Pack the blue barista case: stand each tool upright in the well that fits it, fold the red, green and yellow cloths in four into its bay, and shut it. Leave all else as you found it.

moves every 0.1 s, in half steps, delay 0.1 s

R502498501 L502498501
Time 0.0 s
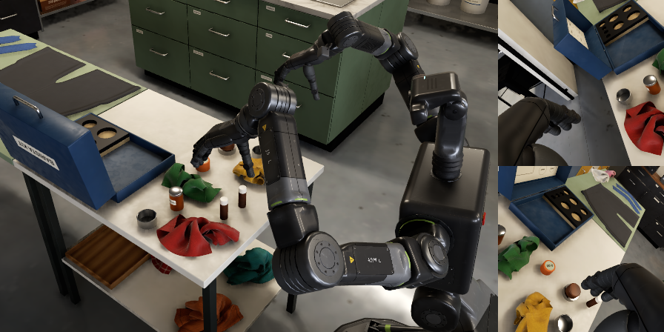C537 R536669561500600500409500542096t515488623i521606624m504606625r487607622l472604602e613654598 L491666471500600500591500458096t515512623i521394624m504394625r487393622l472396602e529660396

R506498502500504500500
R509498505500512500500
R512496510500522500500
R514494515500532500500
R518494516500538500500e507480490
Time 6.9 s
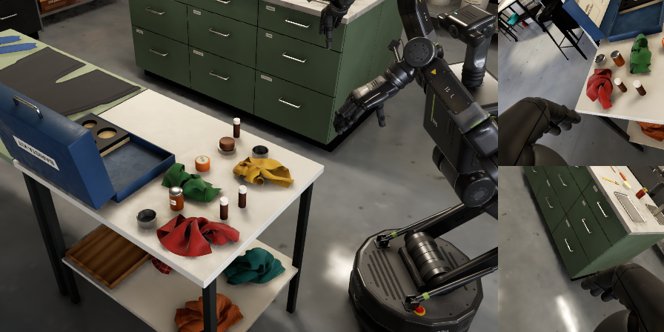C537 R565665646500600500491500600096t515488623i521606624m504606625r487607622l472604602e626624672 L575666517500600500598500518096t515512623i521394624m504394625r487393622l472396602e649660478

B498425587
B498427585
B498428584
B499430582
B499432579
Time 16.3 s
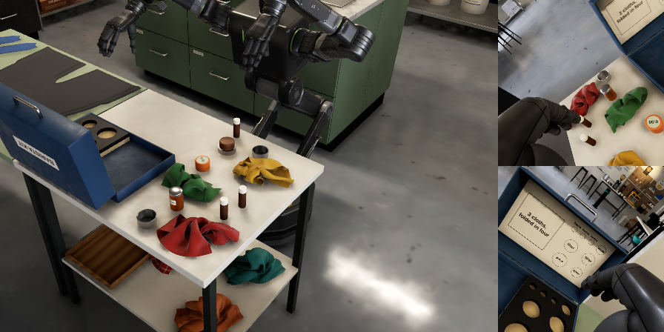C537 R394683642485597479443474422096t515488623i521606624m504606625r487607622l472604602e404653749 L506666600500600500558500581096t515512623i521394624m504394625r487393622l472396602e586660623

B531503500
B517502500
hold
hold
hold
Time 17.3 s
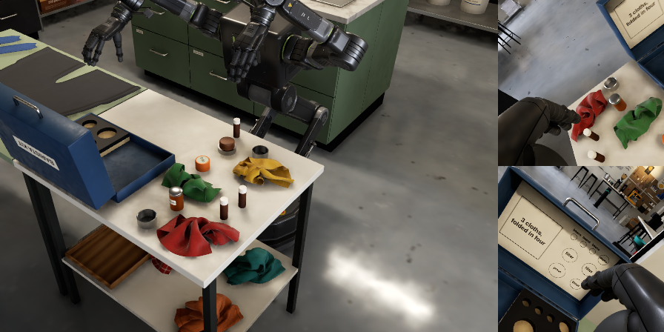C537 R387683629485597479443474422096t515488623i521606624m504606625r487607622l472604602e397653737 L499666587500600500558499581096t515512623i521394624m504394625r487393622l472396602e579660611

hold
hold
hold
Rr500498500
Ri501500500m501500500r500475500l501490505
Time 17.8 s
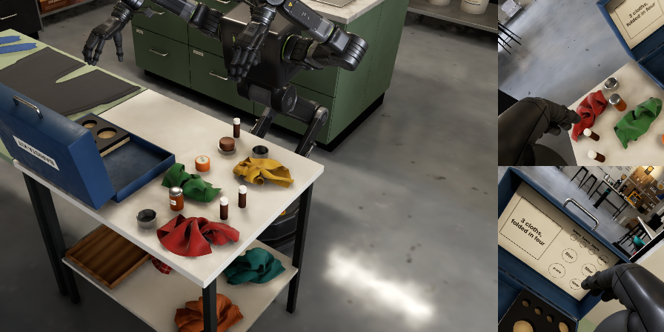C537 R387683629485597479443474422096t515488623i521606624m504606625r487607622l472604602e397653737 L499666587500600500558500581096t515512623i521394624m504394625r487393622l472396602e580660611

Ri502500500m502500500r501445484l504460505
Ri502500500r502442458l507438483
Rr502464448l506450456
Rr501489464l503478457
Rr501499485l500499478
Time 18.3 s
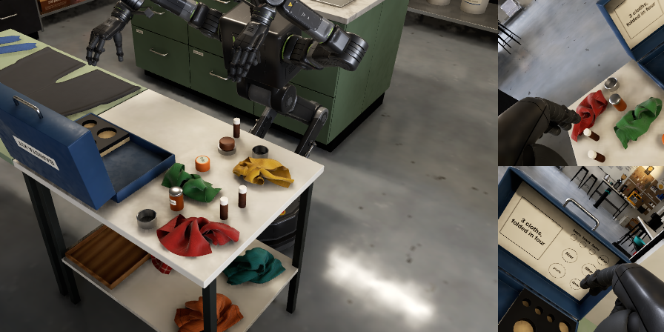C537 R387683629485597479443474422096t515488623i523605624m506606625r489541582l478540585e397653737 L499666587500600500558500581096t515512623i521394624m504394625r487393622l472396602e580660611

Rl500500494
R506500502t500503501i500494501m500497500l500501496 L504498501
R521508498502496501500t500509501i500492501m500491500r500500499 L513500500500502500500
R543518494502494499500t500512501i501493501m500488500 L524502497500506500500
R570532489505490497500t500506500i501495500m500495500 L540504491500510500500
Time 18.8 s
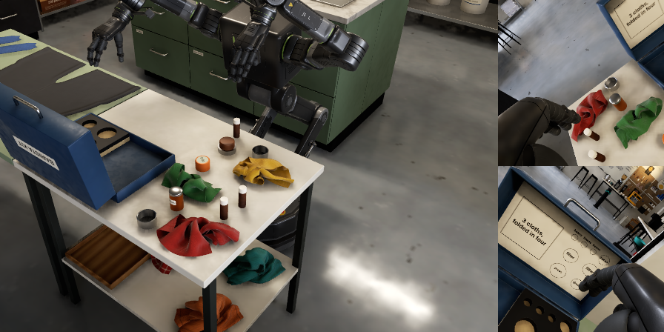C537 R389683629485597479444474421094t515492624i523600625m506602625r490540566l478539560e397653737 L500666587500600500559500581096t515512623i521394624m504394625r487393622l472396602e580660611

R587542486507486498500t500504500i500496500m500496500e508494473 L551506488500512500500
R596548484507484498500t500508501i500495500m500495500r500500499l501500499e512492466 L556508487500512500500
R596546484507486498500t500501500i500499500m500498500r500501500e513492462 L554508486500512500500
R594546484507486498500t500499500r500500501e514494458 L554508486500512500500
R594546484507484498500r500500501 L554506486500512500500
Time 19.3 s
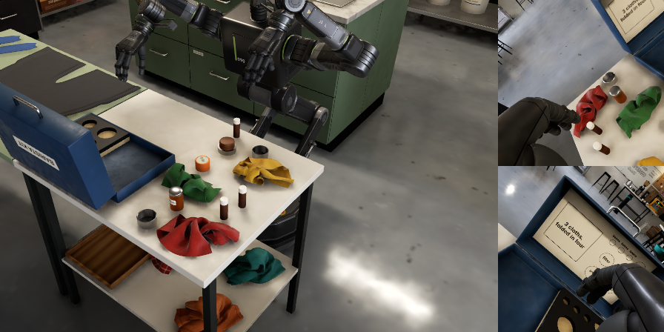C537 R410694625489598483453480414074t515503625i524593626m506592625r490540565l479539559e399652730 L512668584500600500566500575096t515512623i521394624m504394625r487393622l472396602e590666612

R594548484507484496500 L554506486500512500500
R594546484507486496500 L553506488500512500500
R594546486506486495500e524498447 L551506488500512500500
R594546486505486497500e529498444 L553506488500512500500
R594546486507486498500e532502439 L553506488500512500500
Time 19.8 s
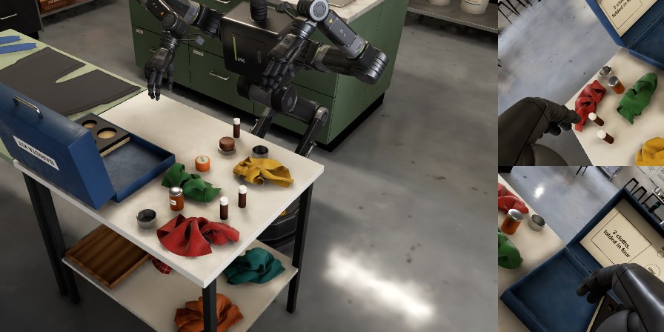C537 R435707621494599488464487408078t515500625i524593626m506594625r490540566l479539559e404651717 L526670580500600500574500567096t515512623i521394624m504394625r487393622l472396602e599673615

R594546484507484498500e536508433 L553506488498512499500
R592546485507484496500e537510436 L551506488498512499500
R594548486506486495500e539514436 L551506488500512500500
R594546486505486497500e544516436 L553506488500512500500
R594546486507486498500e548520435 L553506488501512498500
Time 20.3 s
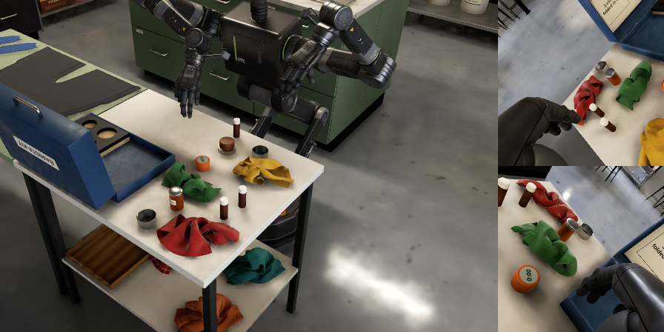C537 R459719616497600494476493403078t515500625i524593626m506594625r490540566l479539559e413653701 L539673576500600500581500559096t515512623i521394624m504394625r487393622l472396602e606678618

R594544484507484498500e552522436 L553506488500512500500
R592546485506486495500e550524442 L550506487500512500500
R574534488503488497500 L540504491500510500500
R550524494502492499500 L528502496498506499500
R523512498 L515500500498504499500
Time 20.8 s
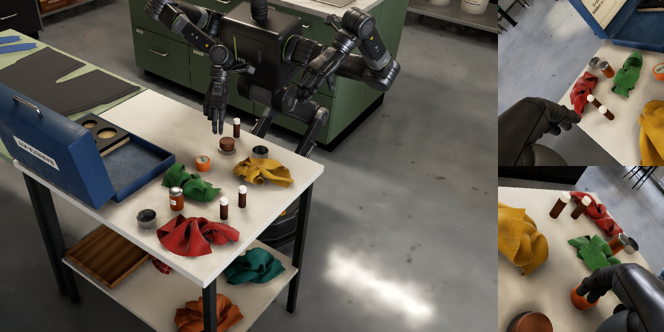C537 R482731612500600499488499401078t515500625i524593626m506594625r490540566l479539559e426658686 L553675572500600500587500550096t515512623i521394624m504394625r487393622l472396602e611682621

hold
R499496502
hold
hold
hold
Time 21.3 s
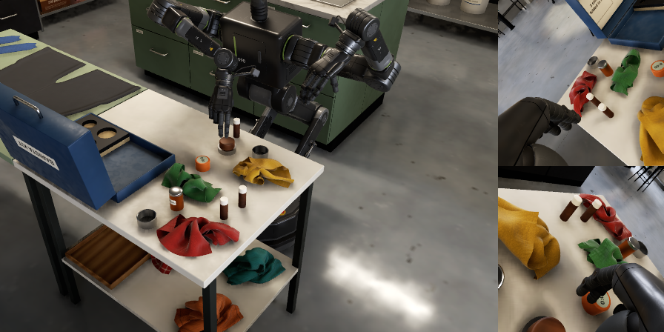C537 R486733612500600500490500401078t515500625i524593626m506594625r490540566l479539559e428659684 L554675572500600500587500548096t515512623i521394624m504394625r487393622l472396602e611682621

R499498504 L499496504
L498494506
R497496503
hold
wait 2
R499508504
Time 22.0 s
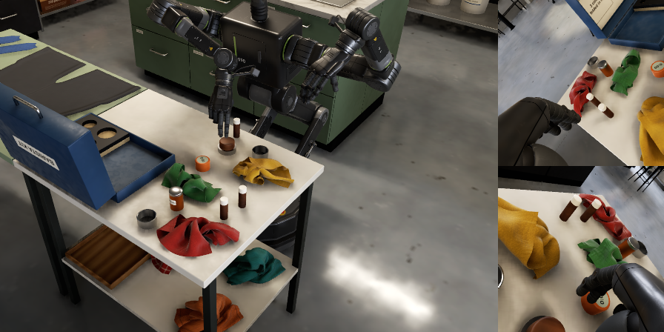C537 R485733612500600500490500401078t515500625i524593626m506594625r490540566l479539559e428659684 L554675572500600500587500549096t515512623i521394624m504394625r487393622l472396602e611682621

R501520504
R501536504
R501546502
R501552502e497538482
R501550502e493552481
